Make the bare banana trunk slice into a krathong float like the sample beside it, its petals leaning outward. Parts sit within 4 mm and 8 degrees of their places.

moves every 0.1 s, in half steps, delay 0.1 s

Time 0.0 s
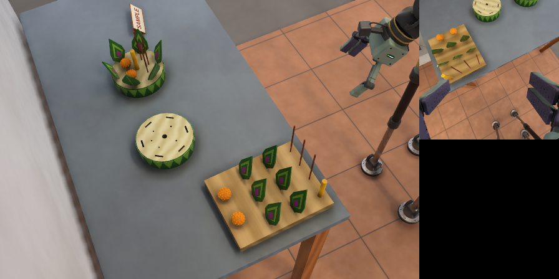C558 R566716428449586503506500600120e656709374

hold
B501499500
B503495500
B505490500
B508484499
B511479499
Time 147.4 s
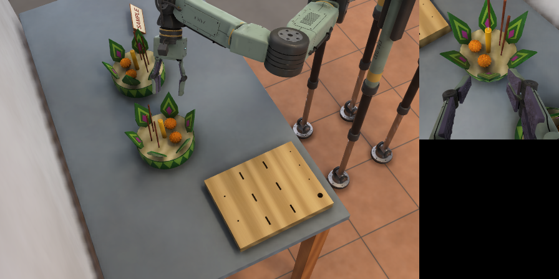C558 R450759459487581443402500522061e529706438

R502438460502526499500
R502436448502530499500
R504438444500532500500
R505442445500528500500
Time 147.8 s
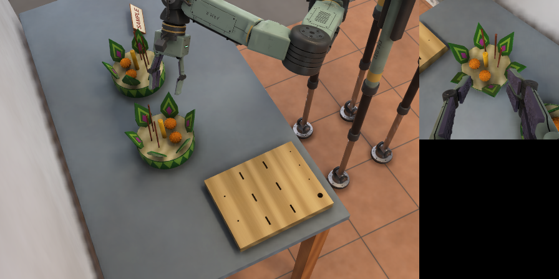C558 R451746450477582447408500540061e540702435

R504452456500520500500
R502466473500512500500
R500482487
hold
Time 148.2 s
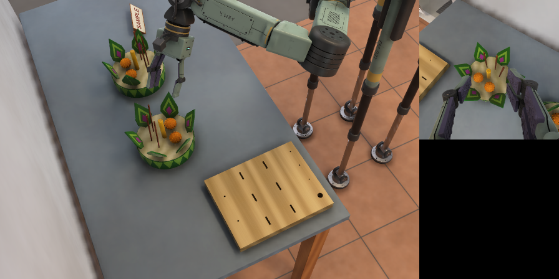C558 R451737442470582451415500552061e550701433

hold
hold
hold
hold
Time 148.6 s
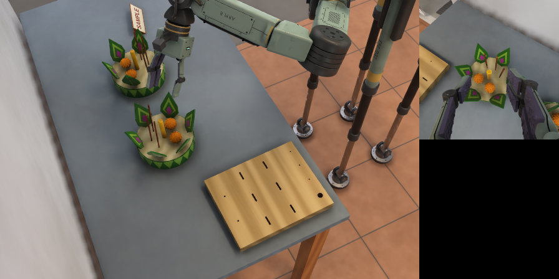C558 R451737442470582451415500552061e550700433

hold
hold
hold
hold
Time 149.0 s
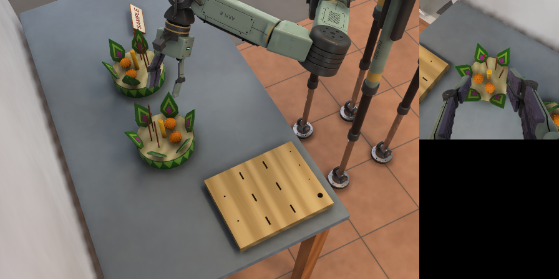C558 R451737442470582451415500552061e550700433

done
